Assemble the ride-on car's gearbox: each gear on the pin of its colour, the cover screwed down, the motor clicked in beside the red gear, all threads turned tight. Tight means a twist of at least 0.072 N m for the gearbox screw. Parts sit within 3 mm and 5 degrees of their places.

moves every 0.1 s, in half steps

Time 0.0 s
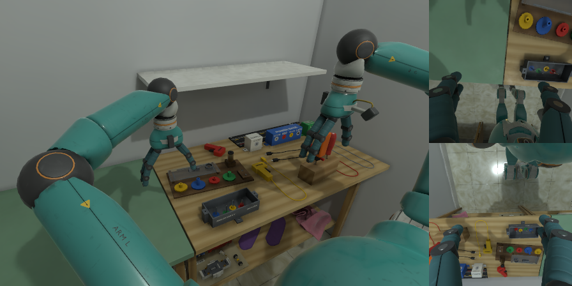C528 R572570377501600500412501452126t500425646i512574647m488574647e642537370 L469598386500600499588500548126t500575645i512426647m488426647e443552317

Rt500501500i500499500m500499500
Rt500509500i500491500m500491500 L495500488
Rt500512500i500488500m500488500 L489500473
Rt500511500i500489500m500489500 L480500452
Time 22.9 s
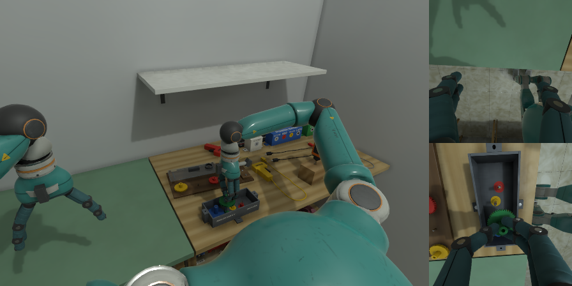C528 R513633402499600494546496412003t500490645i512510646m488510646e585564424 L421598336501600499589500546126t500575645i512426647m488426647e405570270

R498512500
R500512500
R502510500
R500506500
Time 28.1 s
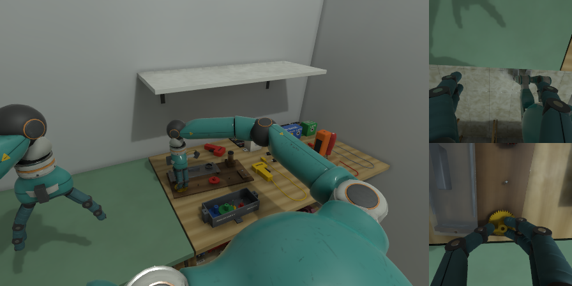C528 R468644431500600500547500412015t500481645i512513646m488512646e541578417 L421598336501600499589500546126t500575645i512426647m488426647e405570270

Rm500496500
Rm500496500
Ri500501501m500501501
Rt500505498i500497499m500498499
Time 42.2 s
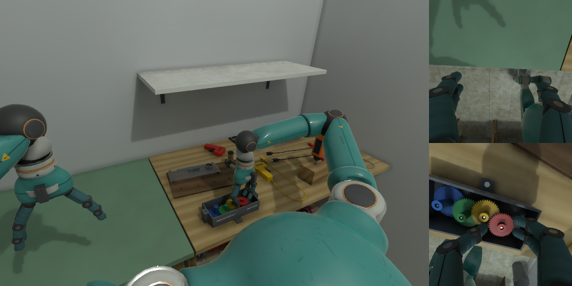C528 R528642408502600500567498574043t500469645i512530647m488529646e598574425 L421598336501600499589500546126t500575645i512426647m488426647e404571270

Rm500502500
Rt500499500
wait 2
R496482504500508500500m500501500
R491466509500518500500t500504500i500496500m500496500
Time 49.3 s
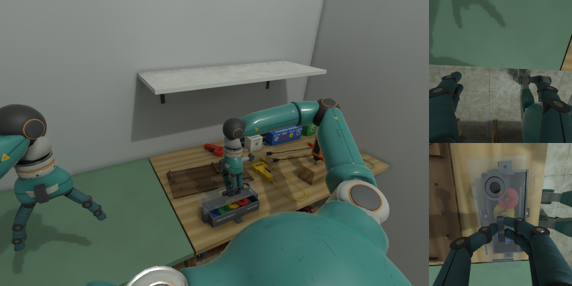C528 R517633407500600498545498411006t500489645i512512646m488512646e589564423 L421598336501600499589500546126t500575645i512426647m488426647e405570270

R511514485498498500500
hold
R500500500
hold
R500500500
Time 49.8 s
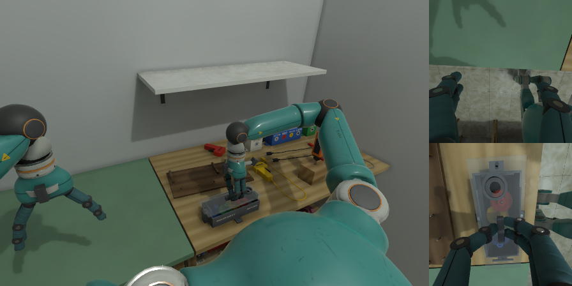C528 R519634405500600497546498411006t500489645i512512646m488512646e591564423 L421598336501600499589500546126t500575645i512426647m488426647e404570270

R500504500500500498500
R500508502
R500510502
R500508500
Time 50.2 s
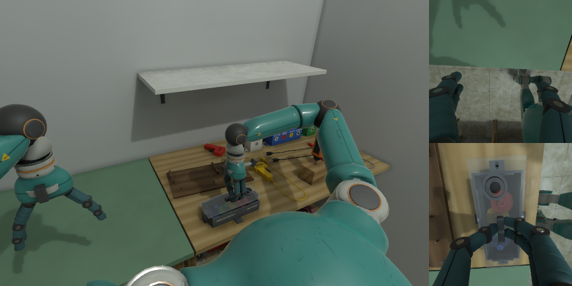C528 R519636405501600497546497411006t500489645i512512646m488512646e590565424 L421598336501600499589500546126t500575645i512426647m488426647e404570270

R500508500
R500508500
R500508500
R500506500
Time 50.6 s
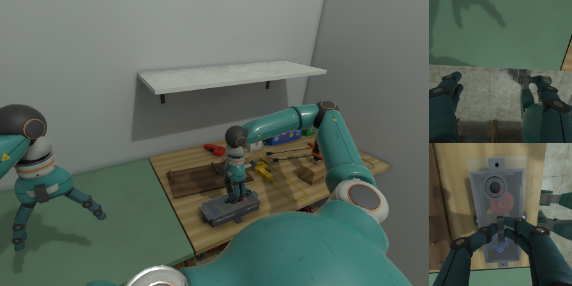C528 R519638405501600497546497411006t500489645i512512646m488512646e590566424 L421598336501600499589500546126t500575645i512426647m488426647e404570270

R500504500
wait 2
Rt500511496i500491497m500491497
Rt500501500i500499500m500499500
Rt500499500i500501500m500501500
Rt500497500i500503500m500503500
Rt500496499i500503499m500503499
Rt500496500i500503500m500503500
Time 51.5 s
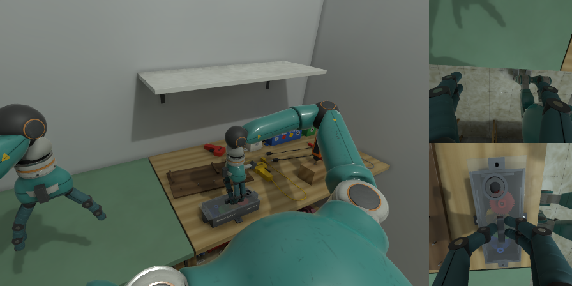C528 R519638405501600497546497411011t500486645i512515646m488515646e590566424 L421598336501600499589500546126t500575645i512426647m488426647e404570270

Ri500503500m500502500
Rt500497501i500502500
R500494500
R500478500t500497501
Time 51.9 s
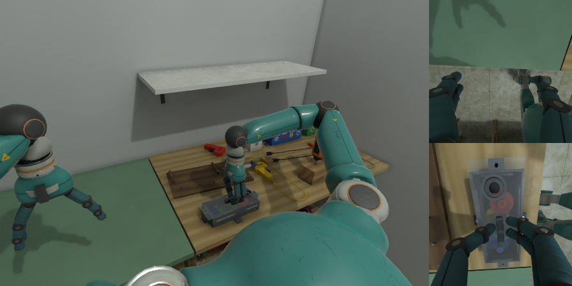C528 R519637405501600497546497411017t500483645i512517646m488517646e590566424 L421598336501600499589500546126t500575645i512426647m488426647e404570270

R500466500
R500464500m500501500
R500472500t500499500
R500484500
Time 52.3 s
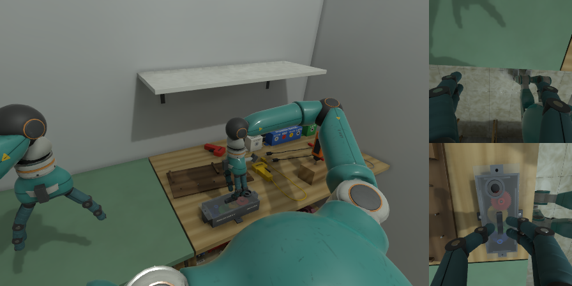C528 R519631405501600497546497411019t500482645i512517646m488517646e591563423 L421598336501600499589500546126t500575645i512426647m488426647e404570270

hold
Ri500501500
hold
Rt500498501i500503501m500503501
Rt500485504i500514504m500515504
Rt500468506i500531505m500532505
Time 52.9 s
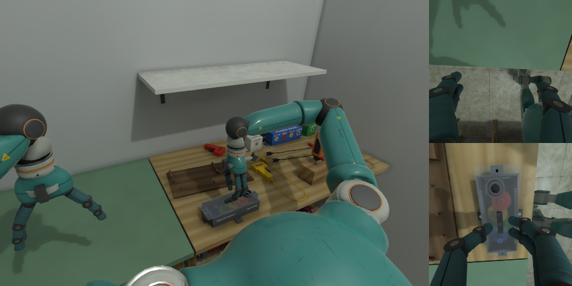C528 R519630405501600497546497411035t500474648i512525649m488525649e591563423 L421598336501600499589500546126t500575645i512426647m488426647e404570270

Rt500453501i500546501m500548501
Rt500458496i500543496m500539497
Rm500528495
Rt500487496
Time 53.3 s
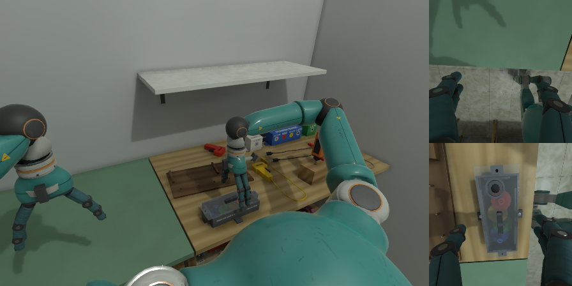C528 R519630405501600497546497411125t500428646i512571647m488570648e591563423 L421598336501600499589500546126t500575645i512426647m488426647e404570270

hold
Ri500502500
Rt500503500i500497500m500498499
R503500514500490500500t500512500i500488500m500489499
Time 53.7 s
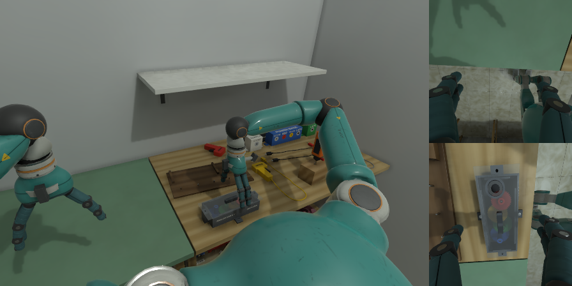C528 R519630405501600497547497412126t500427646i512571647m488572647e591563423 L421598336501600499589500546126t500575645i512426647m488426647e404570270

R509500531500476500500t500512500i500488500m500489500e514502499
R517502553500460502500t500511500i500489500m500489500
R521502570500446502500t500507500i500489500m500489500
R523506580500438502500t500506500i500488500m500489500
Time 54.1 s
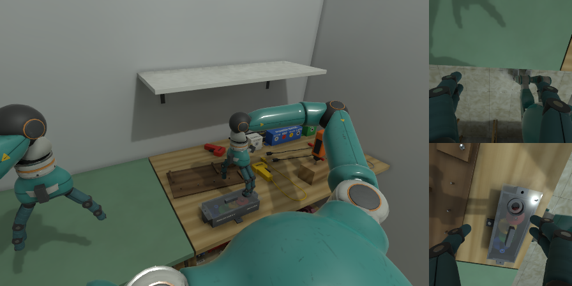C528 R522631416501600497569498428102t500440646i512558647m488559647e596566423 L421598336501600499589500546126t500575645i512426647m488426647e404570270

R524510586500434502500t500505500i500489500m500489500
R526514588502432502500t500506500i500489498m500489500
R526518586502430502500t500507499i500488493m500489495e518516500
R526522586502430502500t500508499i500488488m500489491
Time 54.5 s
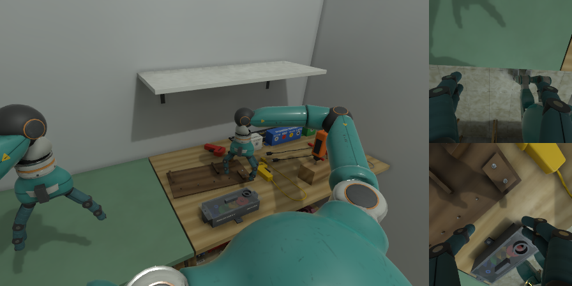C528 R528634437500600498597499476077t500448646i512541643m488543645e601571423 L421598336501600499589500546126t500575645i512426647m488426647e404571270

R526524588504432502500t500509499i500487486m500487485
R524526584504434502500t500509496i500489490m500488488
R521528578502438500500t500509492i500489495m500489492
R518524561502450500500t500509489i500490498m500490497
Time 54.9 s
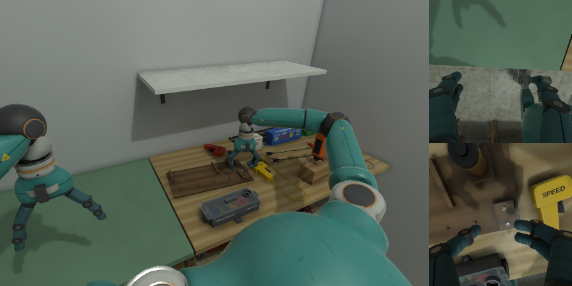C528 R533640454500600499598500522051t500460640i512527631m488528631e601576425 L421598336501600499589500546126t500575645i512426647m488426647e404571270

R512518543502462502500t500512487i500489499m500489499
R508510525502478502500t500510491i500495500m500495500
Rt500508495i500495500m500495500
Rt500506499m500496500
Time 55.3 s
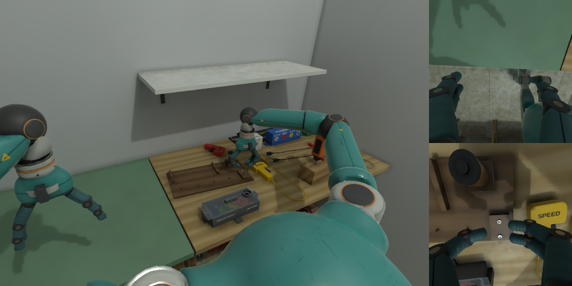C528 R535642459499600500594501535031t500471629i512519631m488520631e601578425 L421598336501600499589500546126t500575645i512426647m488426647e404571270

Rt500506500i500498500
Rt500508500
R500502500t500506500
R500512498t500505500
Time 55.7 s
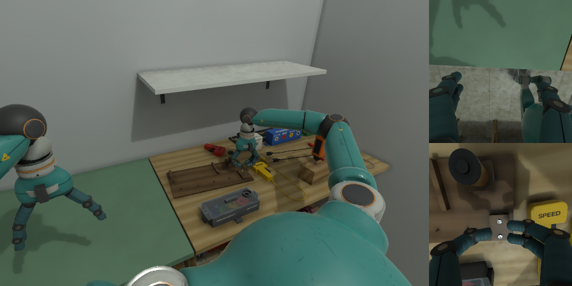C528 R535642459499600500594501535021t500479629i512518631m488517630e601578425 L421598336501600499589500546126t500575645i512426647m488426647e404571270

R500526496500500498500t500500499i500499500m500499500
R500534496t500501500i500499500m500500501e494504503
R500532498m500499500
R498518498t500502501i500501500m500501500
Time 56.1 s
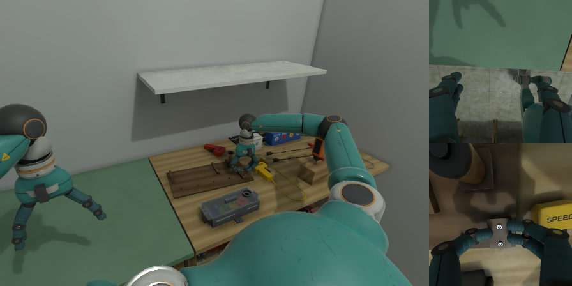C528 R535649458500600500594500535019t500480629i512517630m488517631e601579425 L421598336501600499589500546126t500575645i512426647m488426647e404570270

R500508500i500501500
Rt500501500m500501500
R500502500t500505500i500495500m500495500
hold
hold
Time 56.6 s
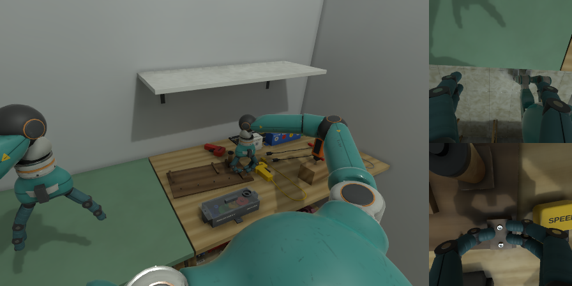C528 R535649458500600500594500535013t500485629i512514630m488514630e601579426 L421598336501600499589500546126t500575645i512426647m488426647e404570270

Rt500503500i500495500m500495500
Rt500503500i500495500m500495500
Rt500503500
Rt500503500i500495500m500495500
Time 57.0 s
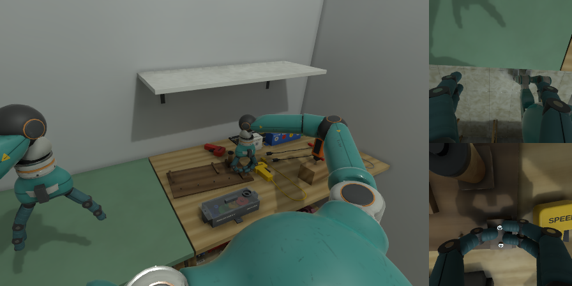C528 R535649458500600500594500535005t500488629i512510630m488510630e601579426 L421598336501600499589500546126t500575645i512426647m488426647e404570270

Rt500504500i500495500m500496500
Rt500499500i500500501m500501500
Rt500501498i500499498m500500499
Rt500502498i500498498m500500499
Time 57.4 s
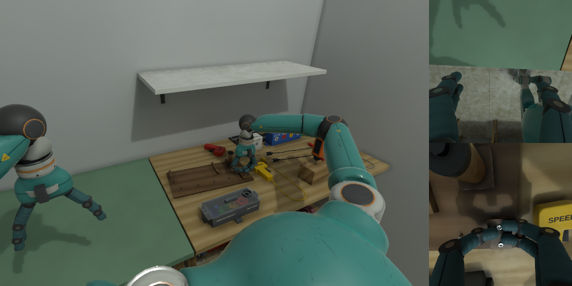C528 R535649458500600500594500535003t500488629i512508631m488507630e601579426 L421598336501600499589500546126t500575645i512426647m488426647e404570270

hold
Rt500503499i500497499m500498500
hold
hold
R500494500
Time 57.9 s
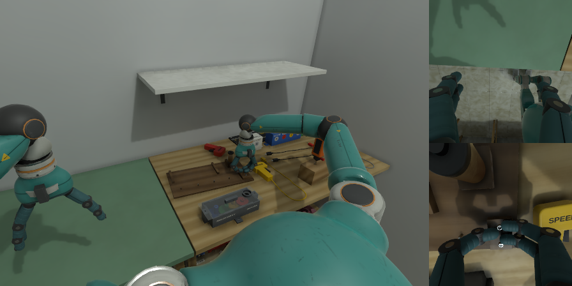C528 R535649458500600500594500535001t500489629i512509630m488506630e601579426 L421598336501600499589500546126t500575645i512426647m488426647e404570270

R500486500
R500480500
R500480500
R500478500
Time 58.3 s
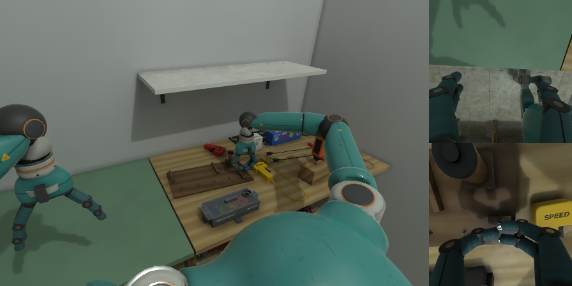C528 R535646458500600500594500535001t500489629i512509631m488505630e601578425 L421598336501600499589500546126t500575645i512426647m488426647e404570270

R500480502
R502488500
R502496500
hold
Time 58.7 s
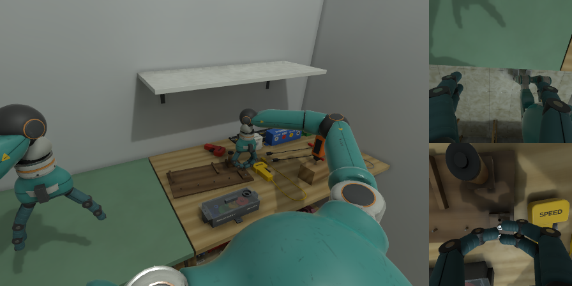C528 R535643458500600500594500535001t500489629i512509631m488505630e601577425 L421598336501600499589500546126t500575645i512426647m488426647e404570270

hold
R511494485500488500500
R525486468500472500500
R542478450500456500500
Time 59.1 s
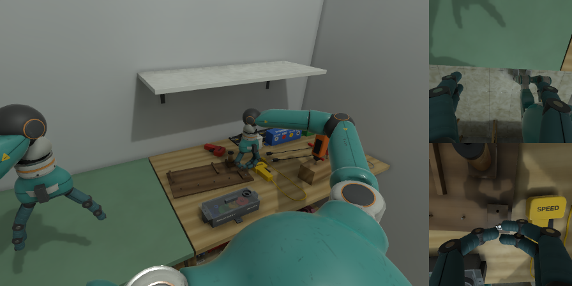C528 R538641453500600500588500548001t500489629i512509631m488505630e605576424 L421598336501600499589500546126t500575645i512426647m488426647e404570270

R552476435500444500500
R547476423500436500500
R535478418500432500500t500503499i500495498
R514484414500432500500e532486479
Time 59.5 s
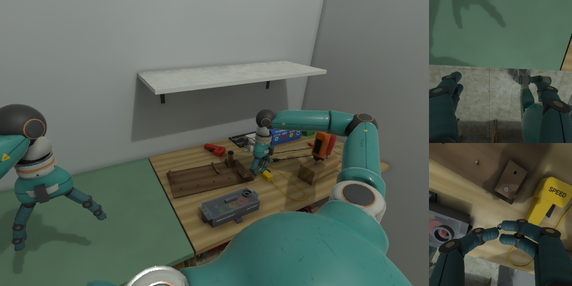C528 R547636439500600500561500580001t500489629i512509631m488505630e618574418 L421598336501600499589500546126t500575645i512426647m488426647e405570270

R496490412500432498500e513484489
R482496413498436498500
R474500418498442500500
R476508440498456500500
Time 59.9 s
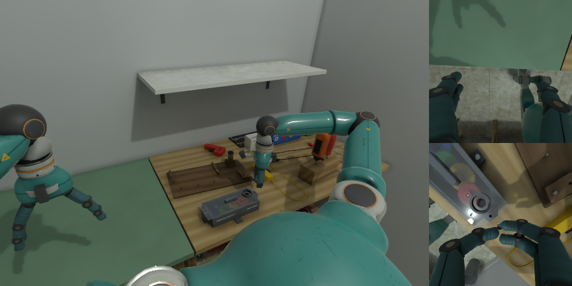C528 R543635418500600500512500599001t500489630i512509631m488505630e618572417 L421598336501600499589500546126t500575645i512426647m488426647e404570270

R485514463498472500500
R492510483500488500500
R497504494500498500500
hold
hold
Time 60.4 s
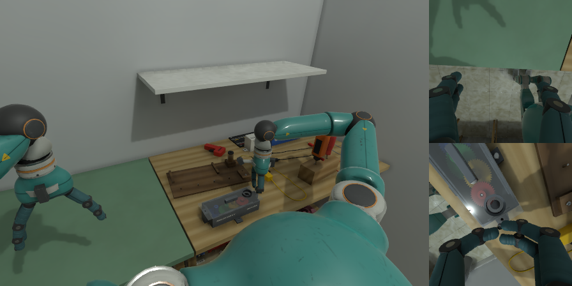C528 R542637415500600500504500600001t500489630i512509631m488505630e616572418 L421598336501600499589500546126t500575645i512426647m488426647e404570270

R499508506
R497516508
R499516506
R500510502
